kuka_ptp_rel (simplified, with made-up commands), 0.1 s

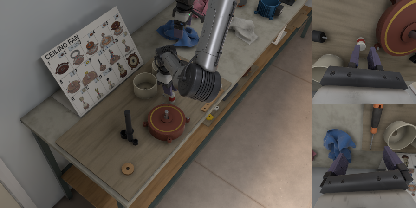R joints -41 9 -46 133 -23 -97 80, 60 -56 185, 0 0 -100, 67 74 0, 94. L joints 38 43 -107 116 33 -78 37, 203 201 92, -8 17 -98, 81 58 3, 24. Torso joints 608. Base. Camera 525 1046 1105, -18 -60 -78, -96 29 0

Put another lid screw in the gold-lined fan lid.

L: PTP_REL {A1 0.22, A2 -2.58, A3 -0.60, A4 -2.87, A5 1.04, A6 0.03, A7 -2.91}
